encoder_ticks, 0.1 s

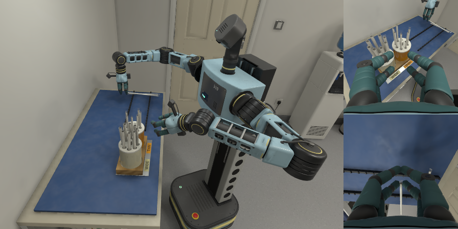R joints 64 77 -61 88 87 -96 117, 450 -469 99, -5 4 -100, -30 -95 -2, 0, tips 18 -6 131, 19 7 131, -19 10 132, -19 -9 131. L joints 132 80 -122 135 -65 34 -107, 423 106 263, 38 -76 -53, -89 -45 0, 27, tips 19 21 131, 19 -22 131, -19 -22 131, -19 22 131. Torso joints 682. Base. Camera 668 728 795, -35 -73 -58, -92 39 7
2775,2921,1358,3044,3033,956,3376,0,18,-6,131,19,7,131,-19,10,132,-19,-9,131,3546,2959,657,3590,1313,2439,829,27,19,21,131,19,-22,131,-19,-22,131,-19,22,131,682,0,0,2048

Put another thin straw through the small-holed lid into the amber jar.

2791,3003,1419,3186,3140,1010,3328,0,18,-4,130,19,4,130,-19,5,130,-19,-5,130,3545,2957,657,3589,1312,2439,829,27,19,21,131,19,-23,131,-19,-22,131,-19,22,131,682,0,0,2048
